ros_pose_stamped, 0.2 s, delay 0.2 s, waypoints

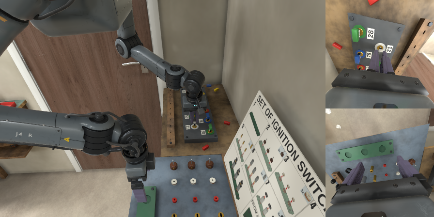R 90 -236 108, 0 0 -100, 0 100 0, 94. L 280 118 48, 1 13 -99, -100 1 -1, 11. Base. Camera 211 -603 652, -8 80 -59, 99 2 -10
right_pose: {position: {x: 0.0899, y: -0.2364, z: 0.1081}, orientation: {x: 0.000, y: -1.000, z: 0.000, w: 0.000}}
right_gripper: {position: 0.0940}
left_pose: {position: {x: 0.2799, y: 0.1181, z: 0.0479}, orientation: {x: -0.703, y: 0.708, z: 0.042, w: 0.048}}
left_gripper: {position: 0.0110}
base: {forward: 0.0000, left: 0.0000, turn_left: 0.000}

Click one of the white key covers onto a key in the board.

right_pose: {position: {x: 0.0900, y: -0.2365, z: 0.1081}, orientation: {x: 0.000, y: -1.000, z: 0.000, w: 0.000}}
left_pose: {position: {x: 0.2801, y: 0.1184, z: 0.0406}, orientation: {x: -0.703, y: 0.708, z: 0.042, w: 0.048}}
left_gripper: {position: 0.0220}
base: {forward: -0.0006, left: 0.0000, turn_left: 0.000}
